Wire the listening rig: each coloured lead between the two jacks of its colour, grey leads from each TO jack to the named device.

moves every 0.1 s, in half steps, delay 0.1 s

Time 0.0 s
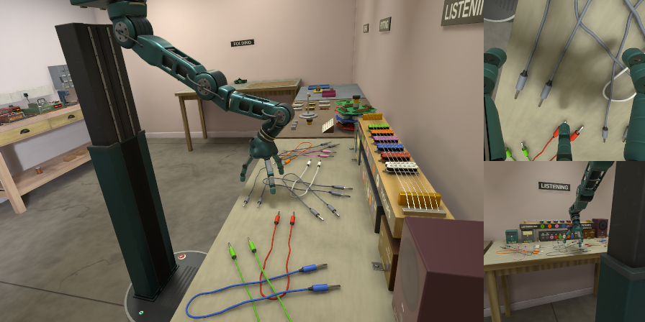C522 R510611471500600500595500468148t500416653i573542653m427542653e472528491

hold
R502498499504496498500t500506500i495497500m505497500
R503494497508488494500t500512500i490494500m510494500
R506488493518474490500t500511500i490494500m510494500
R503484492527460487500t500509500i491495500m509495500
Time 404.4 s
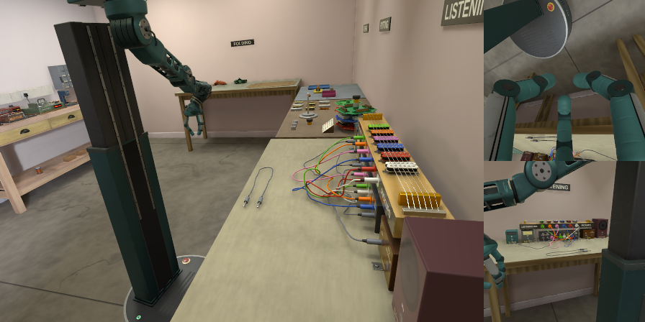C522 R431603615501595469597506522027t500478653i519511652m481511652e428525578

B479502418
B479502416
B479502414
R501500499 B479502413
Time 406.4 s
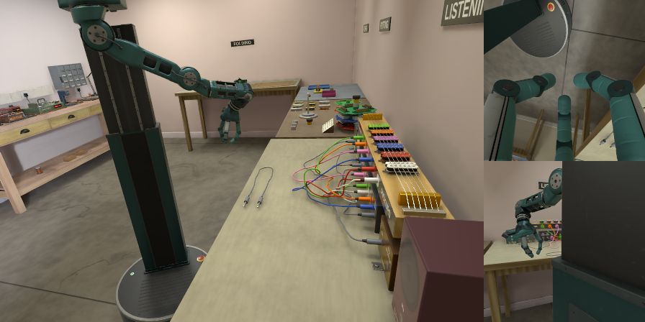C522 R473603569476595480577506436027t500478653i519511652m481511652e443525547

B512501503
B521501504
B528501504
B536501504
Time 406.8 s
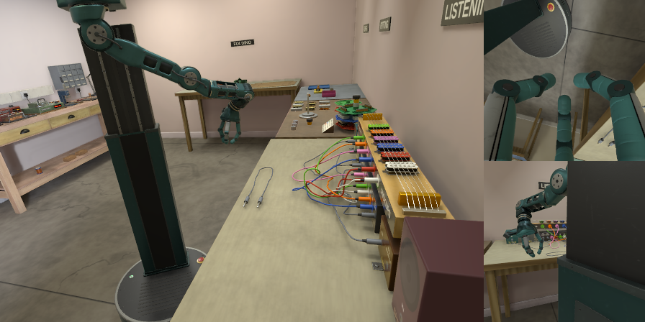C522 R474603565477595479579506438027t500478653i519511652m481511652e444525542

B543501507
B550501509
B556500511
B561500513
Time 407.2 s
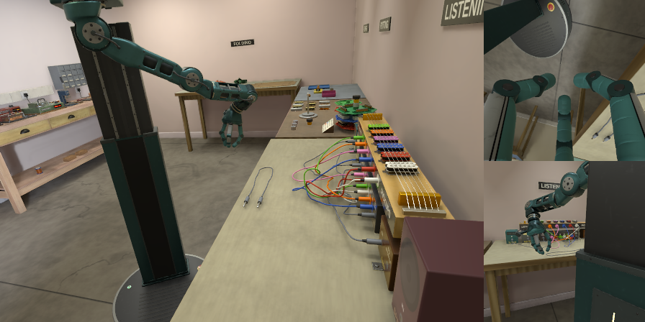C522 R478603550478595479581506441027t500478653i519511652m481511652e449525526

B566500516
B570501519
B572501520
R500500500 B574501521
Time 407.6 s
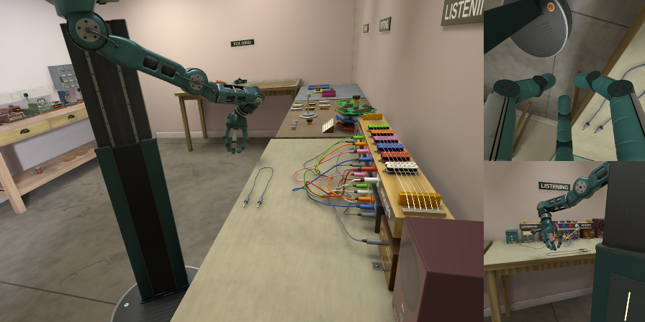C522 R484603528479595478584506446027t500478653i519511652m481511652e456525503

B575501521
B575501522
B574501522
B573501521
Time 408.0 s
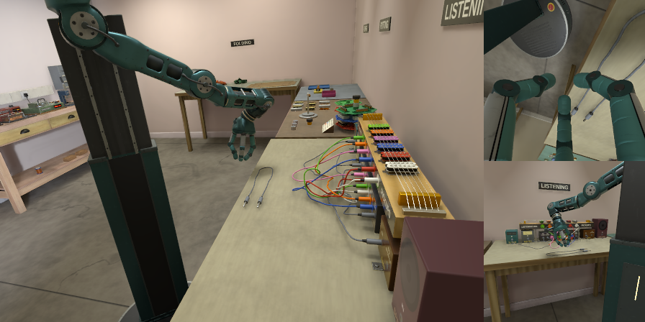C522 R491603508480595477587506451027t500478653i519511652m481511652e463525484

B570501521
B566501521
B561500519
B557500518
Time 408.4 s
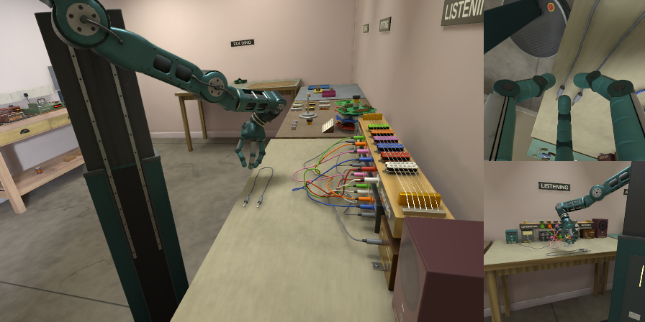C522 R500603485482595475590506457027t500478653i519511652m481511652e476525457

B551500517
B544500516
B537500512
B529500510
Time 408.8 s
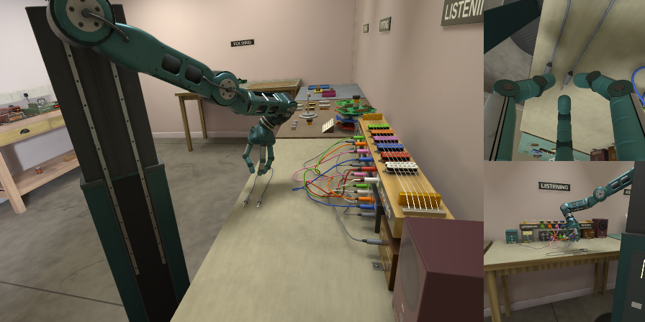C522 R507603472483595475592506460027t500478653i519511652m481511652e483525443

B521500508
B513500505
hold
hold
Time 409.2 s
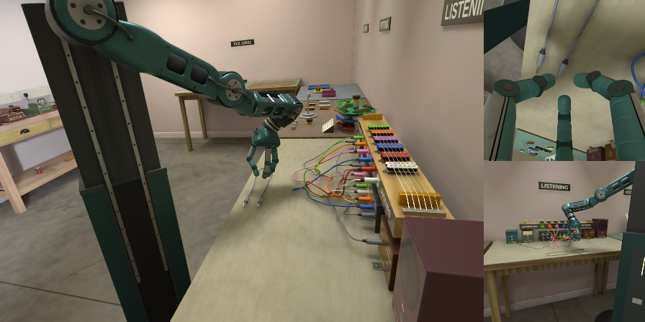C522 R509603468483595475592506462027t500478653i519511652m481511652e486525438

hold
hold
hold
hold
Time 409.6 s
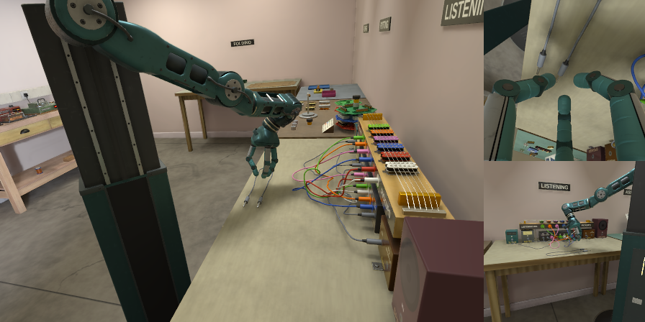C522 R508603468483595474592506462027t500478653i519511652m481511652e486525438

E503500
E522501
E552502
E581503
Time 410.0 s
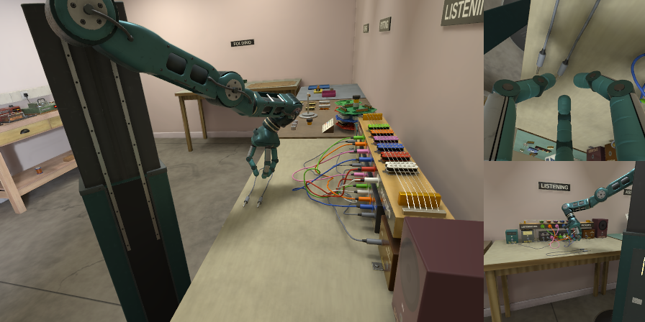C522 R508603468483595474592506462027t500478653i519511652m481511652e486525438

E596503
E588503
E559502
hold
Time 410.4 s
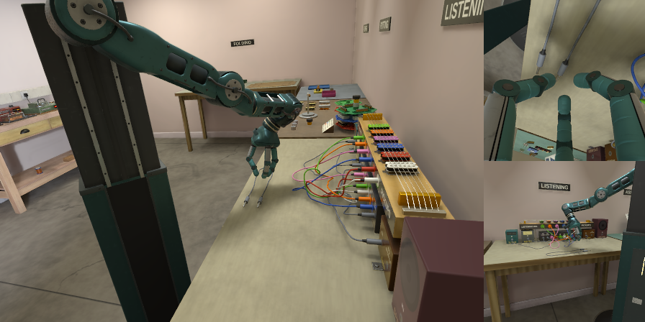C522 R509603468483595474592506462027t500478653i519511652m481511652e486525438

hold
hold
hold
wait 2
R492506499498504497500
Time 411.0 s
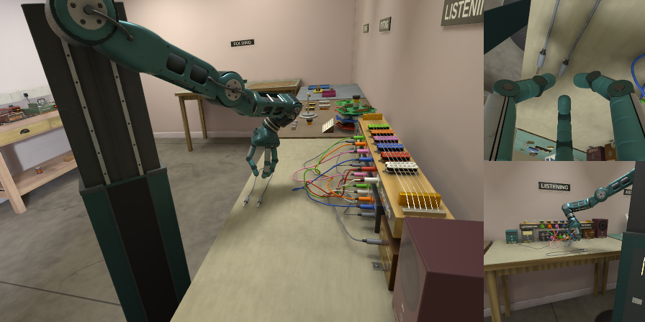C522 R509603468483595474592506462027t500478653i519511652m481511652e486525438

R483510498496508495500
R472518494498514488500
R467522493501518482500
R456532489509510475500
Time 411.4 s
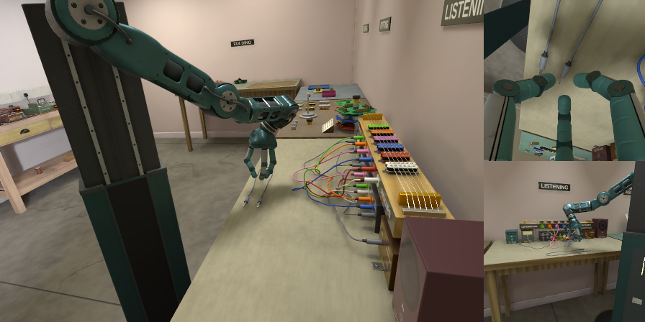C522 R506605468486595474590502457027t500478653i519511652m481511652e480534435

R450534486519494472500
R452544482524470476500
R466558486522446485500
R482560494513444497500
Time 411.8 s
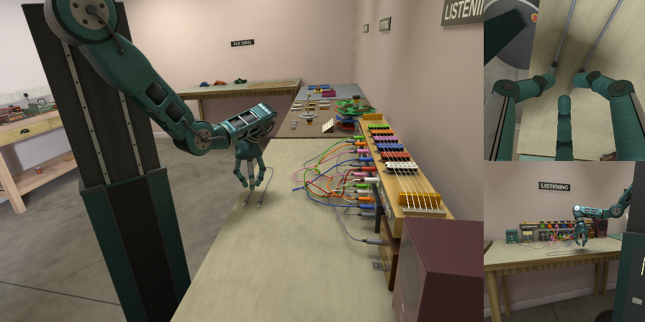C522 R496614465505599487593490464027t500478653i519511652m481511652e459555422

R493550498504462505500
R500528500499482506500
R500512500
Rt500499500
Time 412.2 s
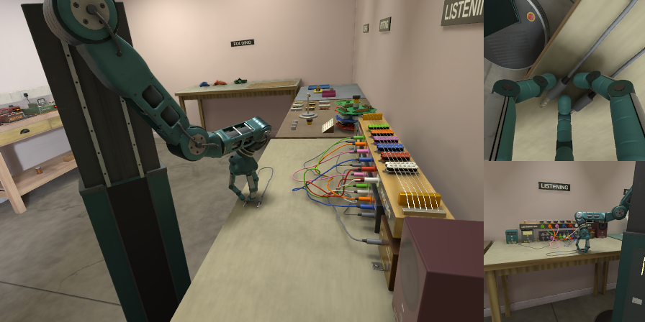C522 R494622464506599491599493487027t500479652i519511652m481511652e460554423

Rt500498501
Rt500498501
R503504500t500503501i496498500m504498500
hold
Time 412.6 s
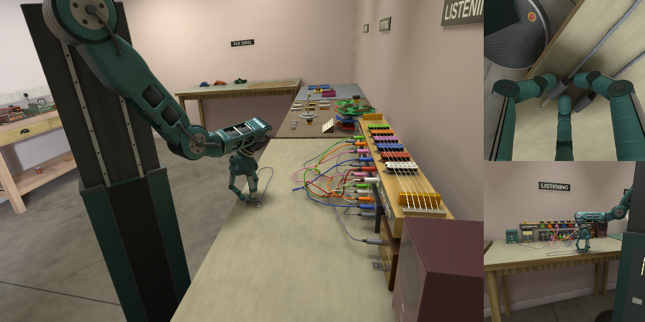C522 R494622464506599492599493488026t500480652i519511652m482511653e460554423

Ri496498500m504497500
Rt500504500i496498500m505497500
R504506499t500504500i496498500
Rt500499500i496498500m501500500
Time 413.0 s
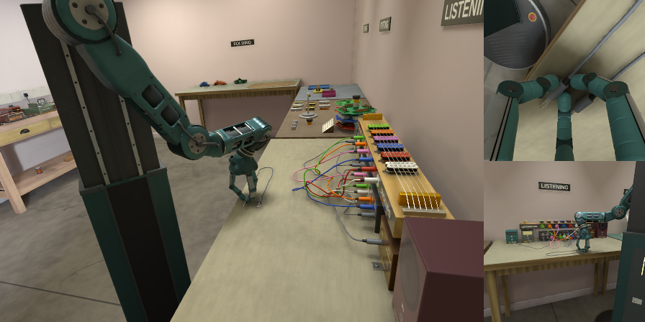C522 R494622465506599492599493488017t500483652i515509653m486508653e461554423

Rt500505498i493496497m508496496
Rt500513494i484491491m517490490
Rt500520490i478487484m524486483
Rt500520490i480488485m522487484
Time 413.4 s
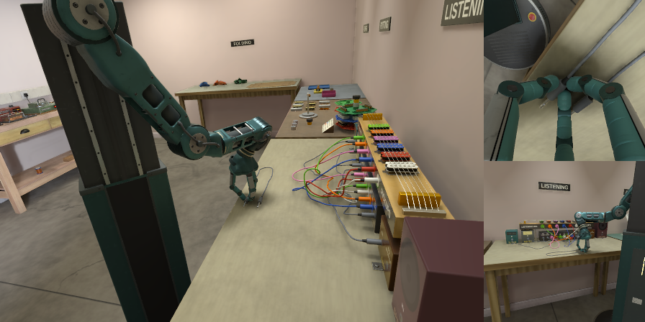C522 R494622465506599492599493488008t500483652i508505650m491505650e461554423

Ri483490487m520488486
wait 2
R502508499
hold
R502506499
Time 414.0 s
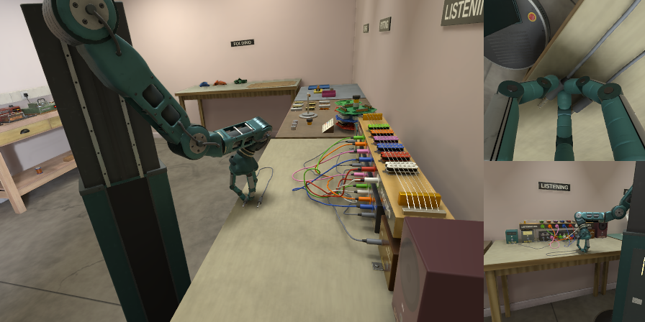C522 R494622465506599492599493488007t500483652i507504649m492505650e461554423

hold
R502508499
hold
R502506499
R502502499
R502494499502504496500
R500476497507510487500
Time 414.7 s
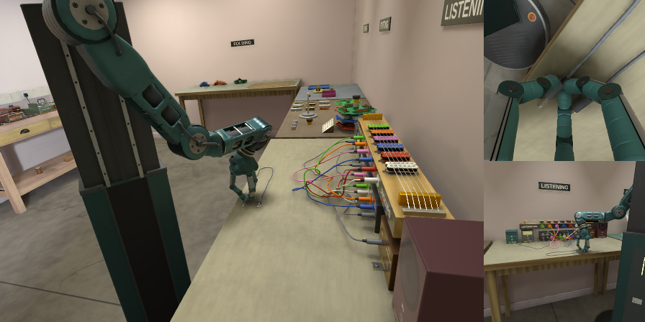C522 R494622464506599492599493487007t500483652i507504649m492505650e460554422

R498456494517516476500
R492448473521516468500
R488450446523510464500
R486464422517498466500
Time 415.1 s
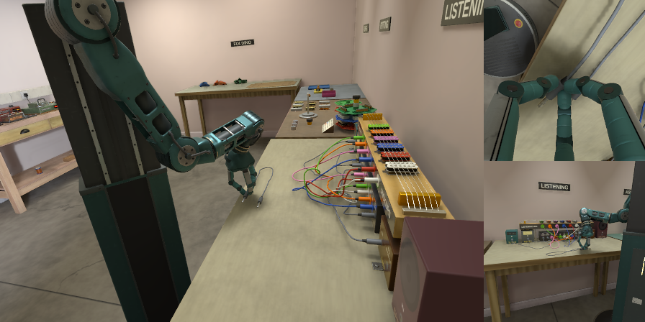C522 R494614461523597502595478477007t500483652i507504649m492504650e447562410

R488482410508486468500
R488496405499478470500
R490502403493472472500
R490502403489470476500
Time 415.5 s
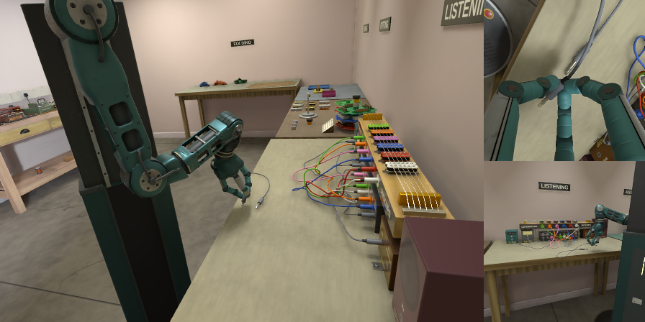C522 R492610443543590511590459485007t500483652i507504649m492504650e430565395

R488502405485468478500
R490500403481464482500
R495500404478462485500
R504500405473460488500
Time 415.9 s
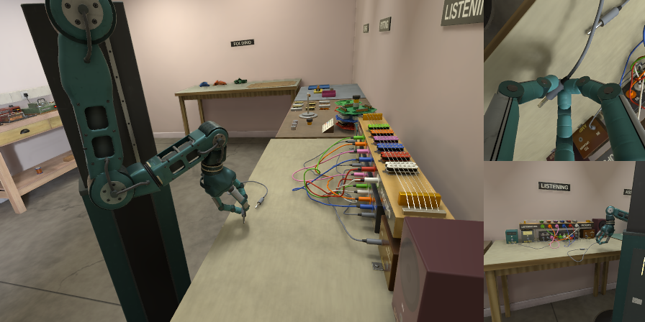C522 R490610423552584514584446512007t500483652i507504649m492504650e416564388

R511500404468456492500
R521498407466454499500
R528498409465456505500
R540498412463456511500i484490489
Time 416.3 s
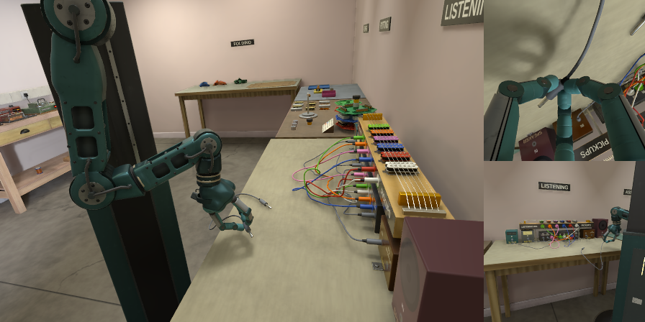C522 R492610406552584513574448543007t500483652i507504649m492504650e413564389

R549498410461454518500
R561496406463456527500
R570496401466458537500
R579494394471464544500
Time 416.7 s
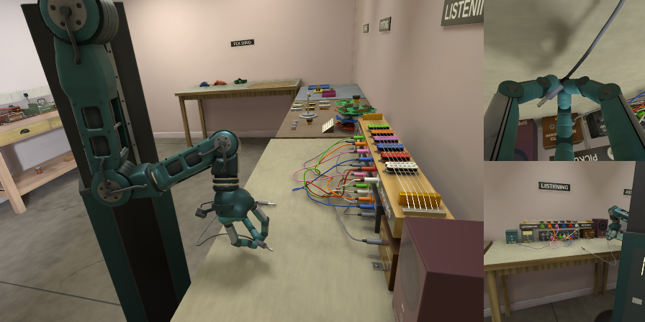C522 R502609385535594504557475578006t500482652i507504649m493504650e431565394

R583494389480472546500
R583492383487470536500i485490489m518489487
R581492380493458521500i485490489
R580500388493454508500i485490489m518489486
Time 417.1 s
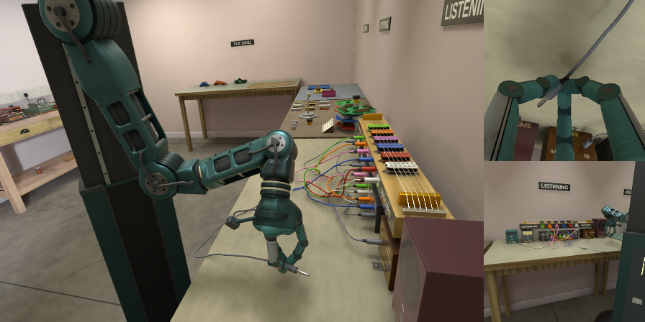C522 R517609362507600498540499592006t500482652i507504649m493504650e457560388

R583510401496458501500i485490489m517489486
R574520429498470497500i485490489m517489486
R560526460499482496500i486490489m517489486
R539522485499492496500i486490489m517489487
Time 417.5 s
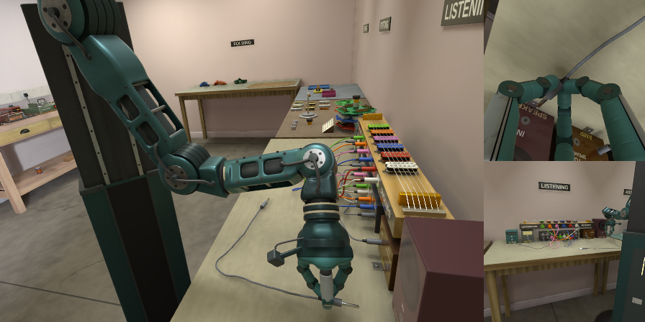C522 R531611343505600498515501599006t500482652i507504649m493504650e469554381

R520510497i486490489m517489487
Ri486490489m517489487
Ri486490489m517488487
Ri486489489m517488487
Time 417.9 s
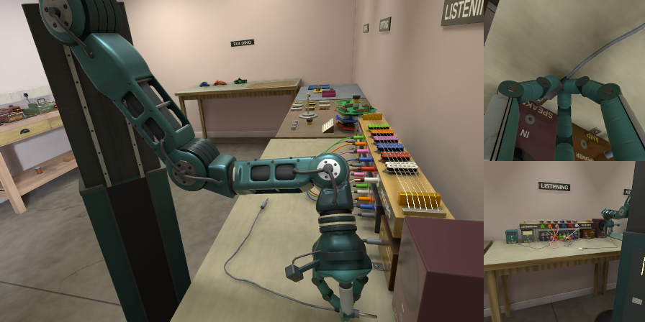C522 R535614342507600498513501599006t500482652i507504649m493504650e471553381

R510500500500498497500i486489489m517488487
R526500497500496497500i486489489m517488487
R539500495500496497500i486489489m517488487
R547500491499496498500i486489489m517488487
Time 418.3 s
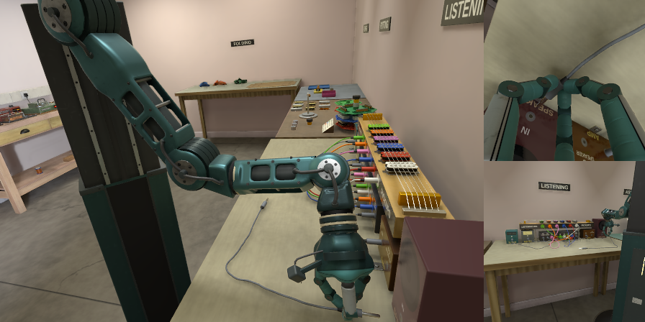C522 R538614342508600498512501599006t500482652i507504649m493504650e474551380

R541500491i486489489m517488487
R532500492499498498500i486489489m517488487
R523500494t500522489i486489489m517488487
R521498494499500496500i486489489m517488486
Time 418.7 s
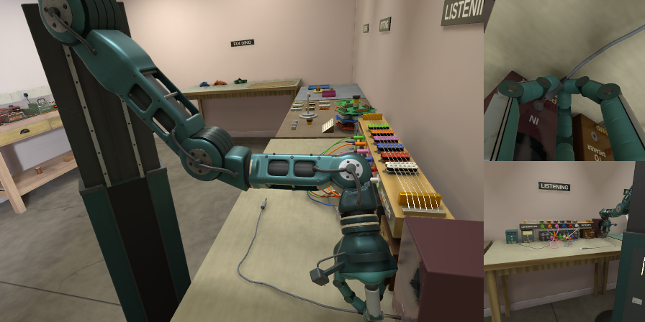C522 R546614340509600498510502600006t500482652i507504649m493504650e481546378

R516496495i486489489m517488487
Ri486489489m517488487
Ri487489489m517488486
Ri487489489m517488486
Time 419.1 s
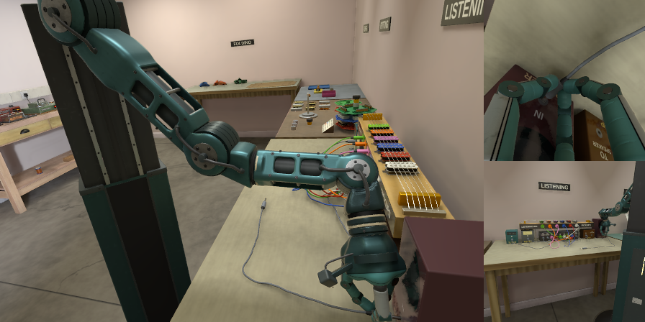C522 R548614340510599497510502599006t500482653i506504649m493504651e482545378

Ri487489489m517488486
Ri487489489m517488486
Ri487489489m516487486
Rt500519490i489490491m514489488
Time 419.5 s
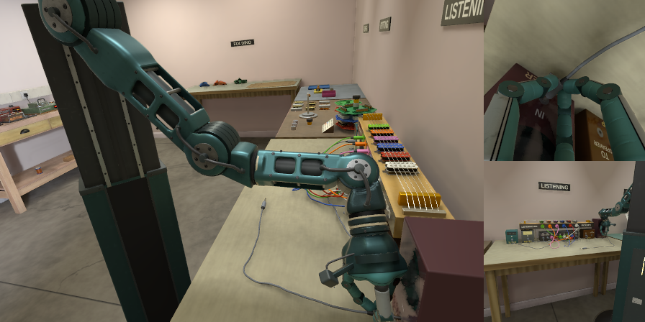C522 R549614340511599497510502599006t500482653i506504649m493504650e482545378

Rt500508497i495496497m506495496
R498500501t500499500i501500500m499500500
R498500501500500497500t500499500
Rt500499500i502501500m498501500
R496500501497500492500t500498500i502501500m498501500
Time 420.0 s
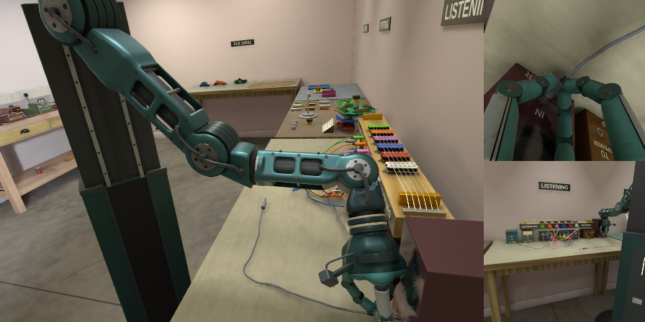C522 R549613340512599497510502599009t500480653i508504649m492505651e481545378

R496502501493500485500t500498499i503501500m497502500
R494506502490500477500m498501500
R494506502488502472500t500501500i505503502m494503501
R494508502485502468500t500502500
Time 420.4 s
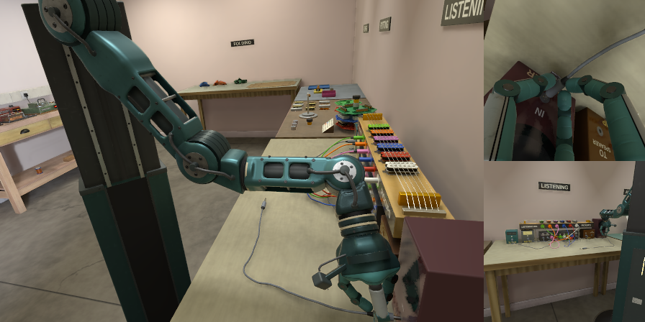C522 R548614340523597492510506599014t500478652i510506649m489506651e472552381

R494508502485502468500
R497506502489500480500
R498504501495500491500
hold
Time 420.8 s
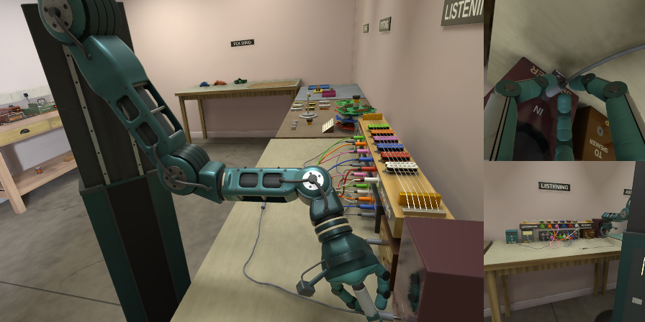C522 R548615340540590484513512598020t500480653i514508651m485509652e464557384

hold
R502500499501502502500t500502500i501501501m500500501
Rt500505500i498499501m503498501
Rt500503500
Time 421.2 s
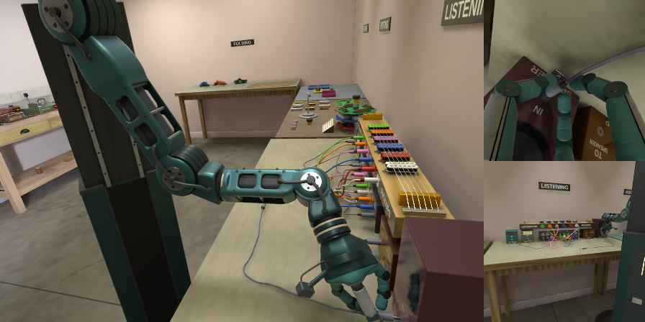C522 R548615340540590484514512598020t500481653i514508652m484509652e464557384

R498500501t500499500i497498501m504497500
Rt500499499i496498500m505497499
R501500502i501500500m505497500
Rt500502499i499499499m501499499
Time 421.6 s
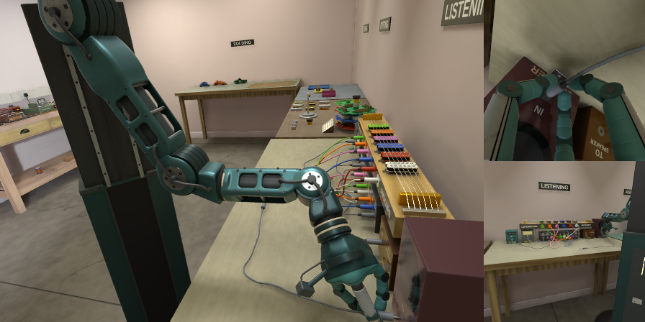C522 R548615340540590484514512598014t500480653i511507653m489507653e464557384

R500500500t500510496i489493494m510494494
R502500499501500504500t500519491i478487486m520488485
R506498498502498506500t500524487i473484479m527484479
R513498497501498504500t500524487
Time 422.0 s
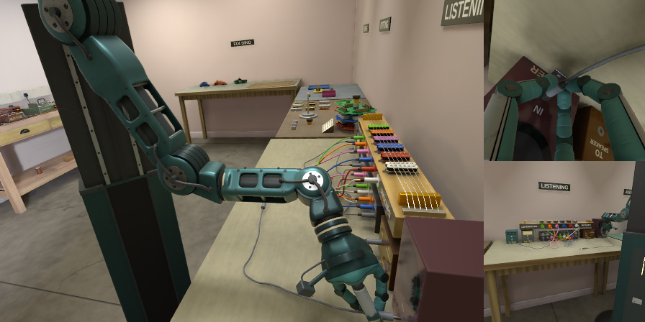C522 R548615340538591484514512598007t500481652i507504651m493504651e466556384

R518498496m524486481
R525498496
R529498495
R528496493
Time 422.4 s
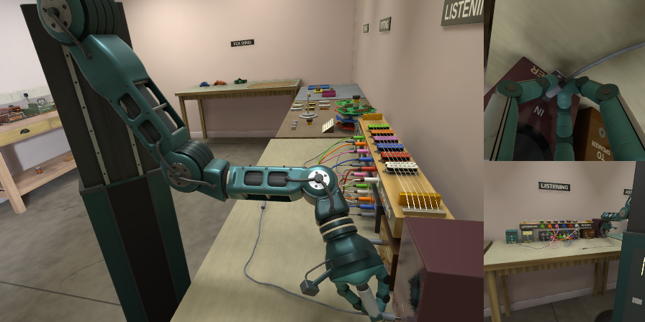C522 R549615340536592485513512598006t500481652i507504650m494504650e469554383

hold
hold
hold
hold
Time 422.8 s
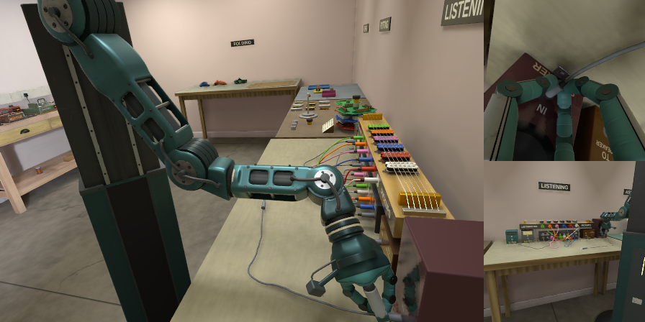C522 R551615339536592485513512598006t500481652i506504650m494504650e470554382

R515498496
R521498494
R522498495
hold
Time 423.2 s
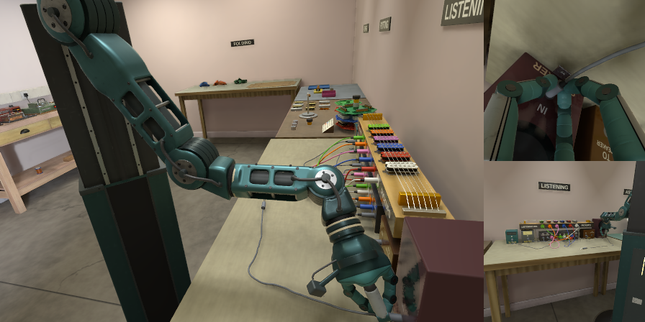C522 R552615339536592485513511598006t500481652i507504650m494504650e471553382

hold
R509498498i477487482m522487482
R500498500502500499500t500518491i485491489m515491489
R497498502500500500500t500506497i500500498m500500498
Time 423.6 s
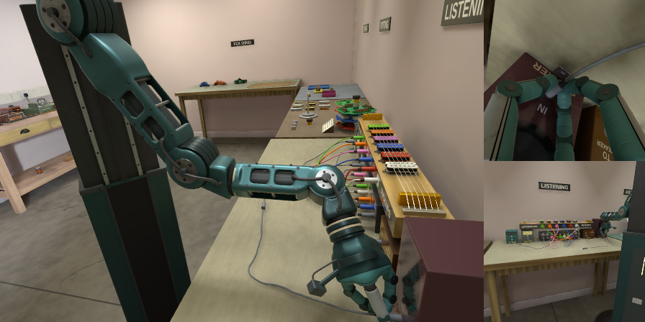C522 R551615339536592485513511598006t500481652i506504650m493504650e470554382

R494492502t500498500i511507502m489506502
R482478506t500497500i513508502m487507502
R469460512t500497500i514508503m487507503
R455446523500496500500t500498500i507504501m494503501
